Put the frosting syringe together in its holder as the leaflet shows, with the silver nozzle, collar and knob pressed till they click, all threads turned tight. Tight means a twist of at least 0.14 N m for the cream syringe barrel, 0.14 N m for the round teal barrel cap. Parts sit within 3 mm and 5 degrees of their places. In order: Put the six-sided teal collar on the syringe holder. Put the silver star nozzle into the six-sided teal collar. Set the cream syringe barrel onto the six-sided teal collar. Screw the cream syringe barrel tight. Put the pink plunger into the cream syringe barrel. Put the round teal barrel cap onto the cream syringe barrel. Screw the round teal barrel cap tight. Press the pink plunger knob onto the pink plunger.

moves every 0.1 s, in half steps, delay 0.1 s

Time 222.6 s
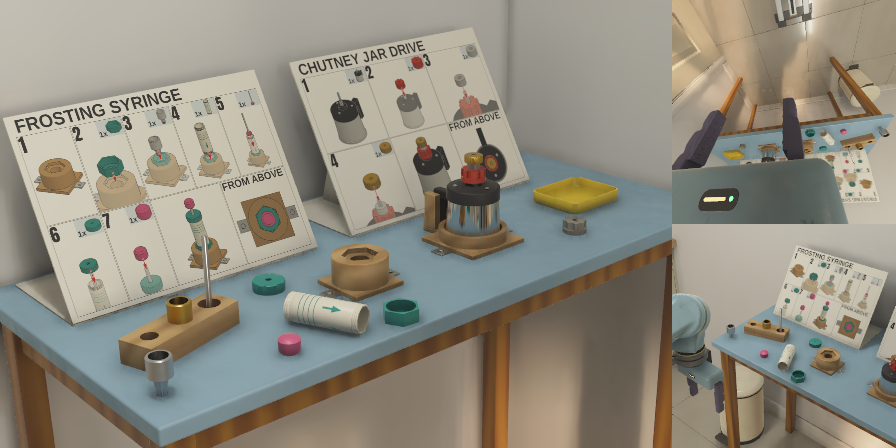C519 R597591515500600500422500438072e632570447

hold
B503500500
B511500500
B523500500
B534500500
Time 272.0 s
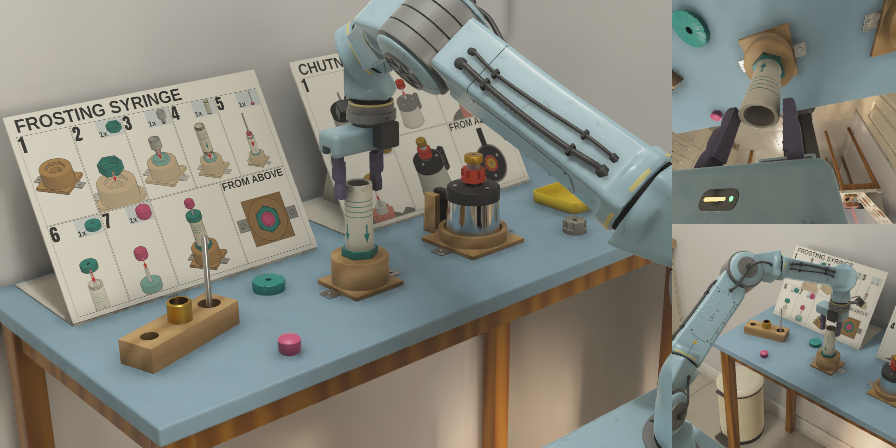C519 R510621629500600500575500566051e526552550

R479500508500396500500
R478498505500396500500
R478498501500394500500
R480500497500396500500
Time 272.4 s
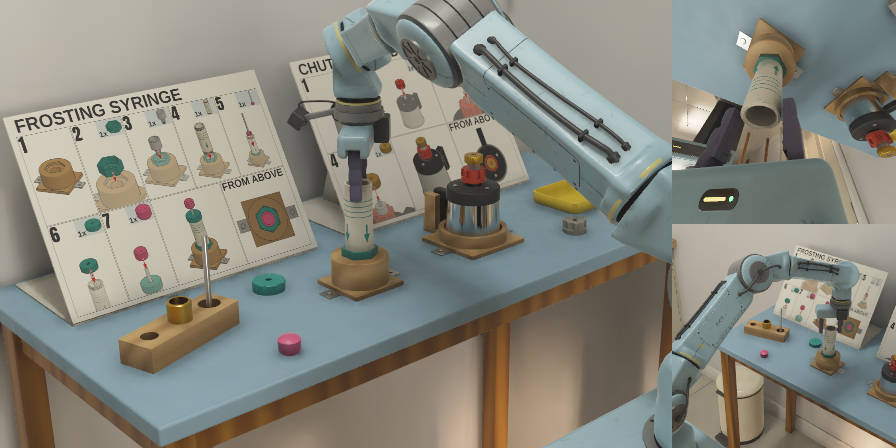C519 R505621631500600500503500600051e531551555

R479500492500396500500
R481500486500398500500
R486500484500398500500
R490500482500396500500
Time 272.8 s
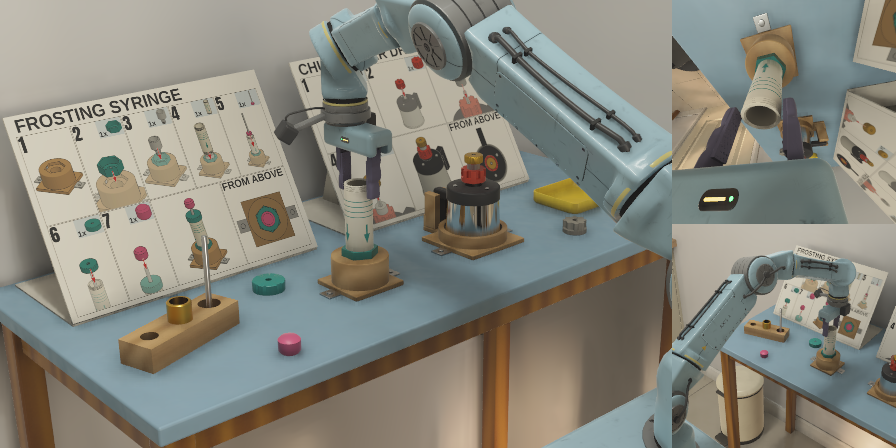C519 R501621629500600500431500572051e534550557

R491500480500396500500
R495500478500394500500
R499500478500396500500
R505500480500396500500
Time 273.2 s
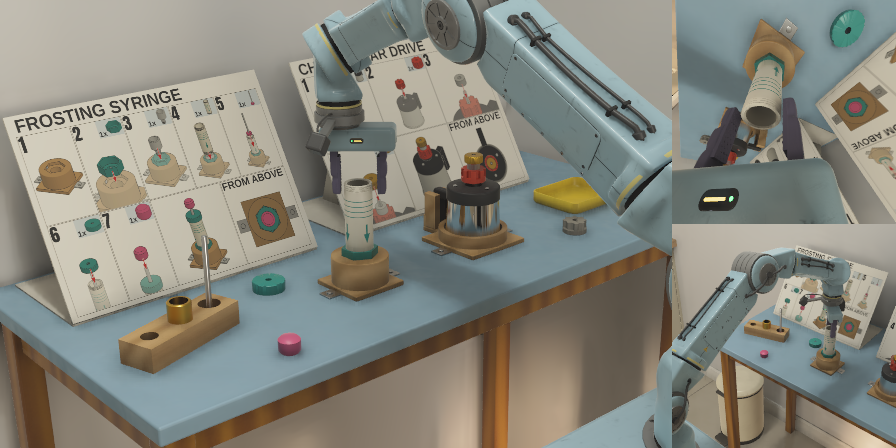C519 R499621625500600500400500500051e538545557

R508498479500396500500
R513500482500396500500
R516498486500396500500
R519500488502396501500
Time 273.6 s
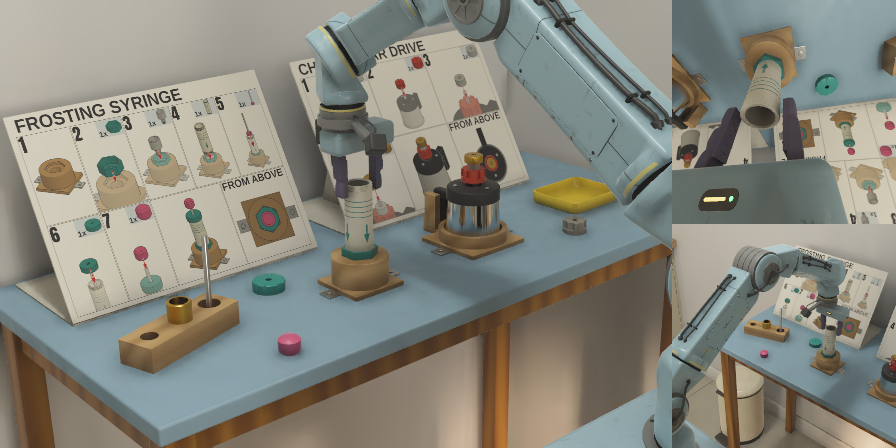C519 R501621621500600500430500428051e544541558

R521500492502396501500
R523500497500396500500
R522500502500394500500
R520498505500396500500
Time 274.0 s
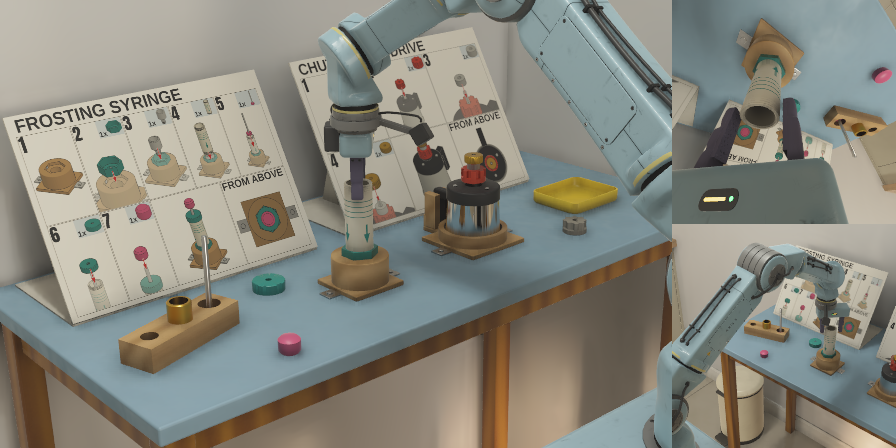C519 R505621619500600500503500400051e552537560

R520498510501398498500
R517500515501396498500
R513500517500400500500
R507502516499414502500
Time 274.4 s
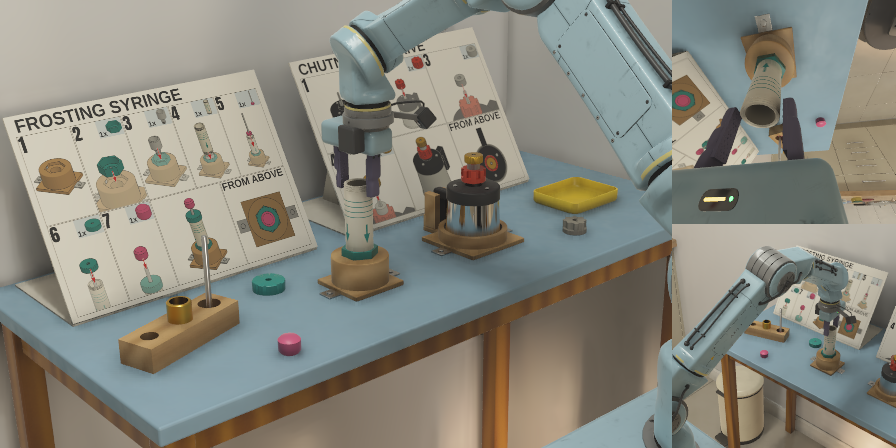C519 R509620621501600500574500433051e559538564

R505502515500424500500
R503500511500444500500
R500500507500464500500
R500500504500480500500
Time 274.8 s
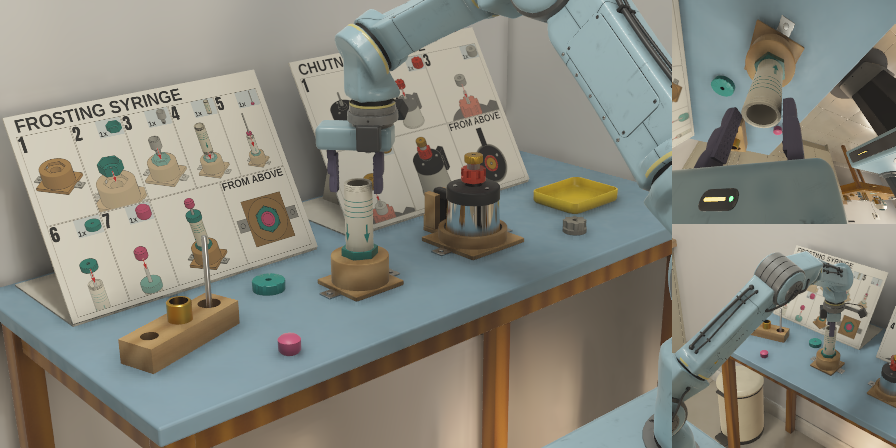C519 R511621624500600500599500483051e563540568

hold
hold
hold
R497500501
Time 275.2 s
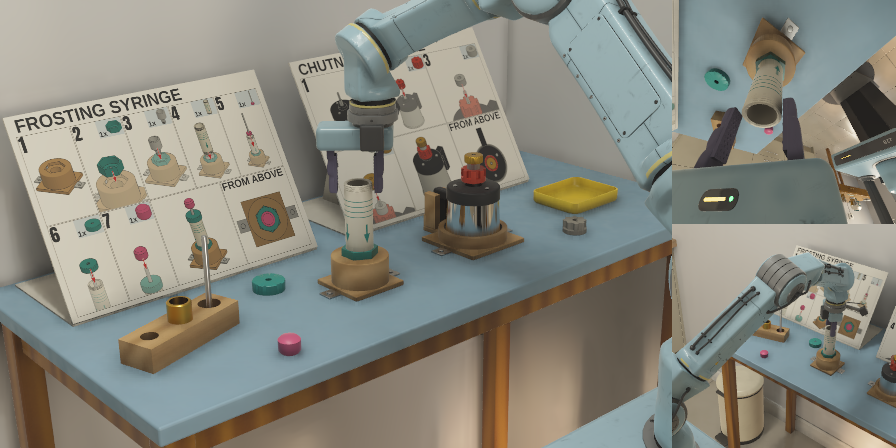C519 R511621625500600500600500492051e563541569

R496500500500500500482
hold
hold
hold
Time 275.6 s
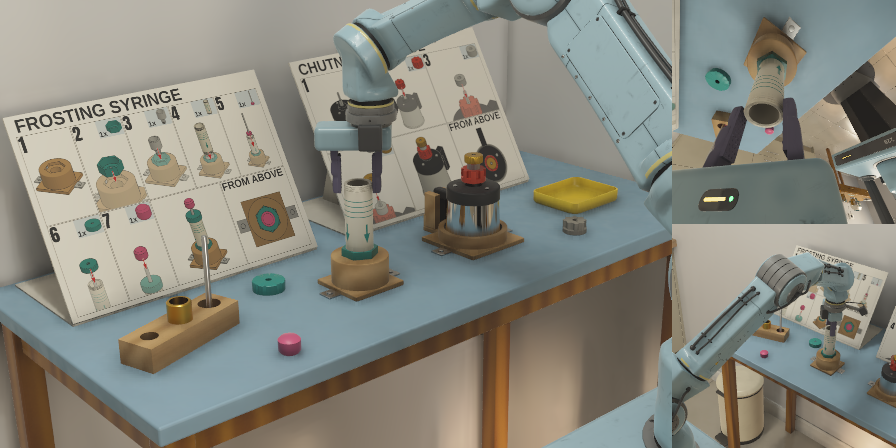C519 R510621625500600500600500492039e562541569

hold
hold
R502500501500504500500
R501500498500514500490
